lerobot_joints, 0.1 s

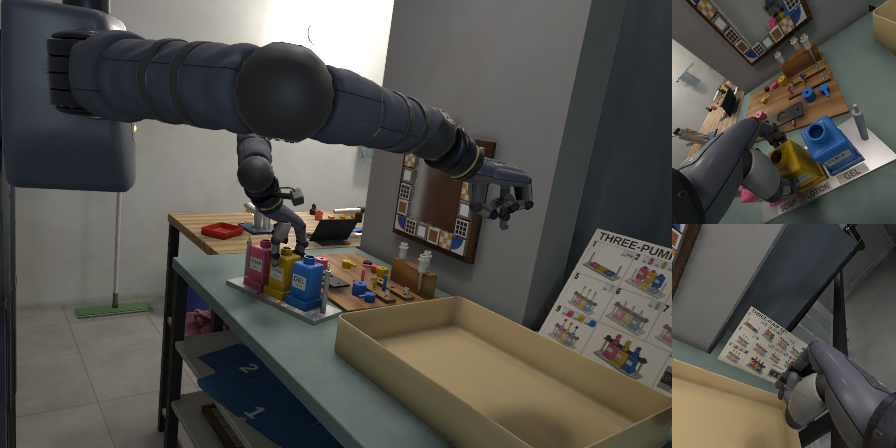R joints 93 62 -98 96 39 -39 63, 689 -331 295, 43 1 -90, 90 -1 43, 0, tips 21 44 80, 18 47 124, 6 44 75, -10 40 66, -22 39 60. L joints 89 19 -119 115 48 -90 135, 464 85 98, 0 2 -100, -87 -50 -2, 46, tips 14 -16 124, 23 -76 125, 6 -77 126, -10 -43 56, -22 -42 51. Torso joints 798. Base. Camera 92 -1023 456, 39 89 -22, 92 -37 12
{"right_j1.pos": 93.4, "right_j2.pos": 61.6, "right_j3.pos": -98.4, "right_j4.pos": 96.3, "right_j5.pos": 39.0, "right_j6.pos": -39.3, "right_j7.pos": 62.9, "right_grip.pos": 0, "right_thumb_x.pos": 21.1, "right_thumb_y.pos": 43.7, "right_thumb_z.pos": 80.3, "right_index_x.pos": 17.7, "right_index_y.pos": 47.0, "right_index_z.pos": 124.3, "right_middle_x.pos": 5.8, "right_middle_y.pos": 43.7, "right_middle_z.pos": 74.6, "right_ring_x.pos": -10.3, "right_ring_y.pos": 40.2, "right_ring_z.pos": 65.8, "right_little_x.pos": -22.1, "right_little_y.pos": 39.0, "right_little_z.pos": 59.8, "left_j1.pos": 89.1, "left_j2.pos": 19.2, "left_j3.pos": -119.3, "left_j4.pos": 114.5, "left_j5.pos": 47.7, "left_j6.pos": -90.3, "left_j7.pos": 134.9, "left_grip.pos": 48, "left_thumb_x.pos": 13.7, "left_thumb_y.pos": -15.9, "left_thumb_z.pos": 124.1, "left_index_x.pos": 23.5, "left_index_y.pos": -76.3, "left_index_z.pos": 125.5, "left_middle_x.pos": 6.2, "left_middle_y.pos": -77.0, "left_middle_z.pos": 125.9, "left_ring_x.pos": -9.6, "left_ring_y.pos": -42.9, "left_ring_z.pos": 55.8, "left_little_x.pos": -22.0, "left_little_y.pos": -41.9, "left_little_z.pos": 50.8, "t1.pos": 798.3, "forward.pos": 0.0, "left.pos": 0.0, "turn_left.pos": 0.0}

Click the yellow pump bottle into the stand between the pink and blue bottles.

{"right_j1.pos": 93.4, "right_j2.pos": 61.7, "right_j3.pos": -98.3, "right_j4.pos": 96.4, "right_j5.pos": 38.9, "right_j6.pos": -39.3, "right_j7.pos": 62.9, "right_grip.pos": 0, "right_thumb_x.pos": 21.1, "right_thumb_y.pos": 43.9, "right_thumb_z.pos": 80.0, "right_index_x.pos": 17.5, "right_index_y.pos": 47.7, "right_index_z.pos": 124.8, "right_middle_x.pos": 5.8, "right_middle_y.pos": 43.7, "right_middle_z.pos": 74.6, "right_ring_x.pos": -10.3, "right_ring_y.pos": 40.2, "right_ring_z.pos": 65.7, "right_little_x.pos": -22.5, "right_little_y.pos": 38.3, "right_little_z.pos": 60.0, "left_j1.pos": 89.3, "left_j2.pos": 19.1, "left_j3.pos": -119.1, "left_j4.pos": 114.7, "left_j5.pos": 47.9, "left_j6.pos": -90.5, "left_j7.pos": 134.9, "left_grip.pos": 51, "left_thumb_x.pos": 13.7, "left_thumb_y.pos": -13.0, "left_thumb_z.pos": 124.1, "left_index_x.pos": 23.5, "left_index_y.pos": -78.4, "left_index_z.pos": 125.5, "left_middle_x.pos": 6.2, "left_middle_y.pos": -79.0, "left_middle_z.pos": 125.9, "left_ring_x.pos": -9.8, "left_ring_y.pos": -42.4, "left_ring_z.pos": 56.0, "left_little_x.pos": -21.7, "left_little_y.pos": -41.9, "left_little_z.pos": 50.8, "t1.pos": 798.6, "forward.pos": 0.0, "left.pos": 0.0, "turn_left.pos": 0.0}
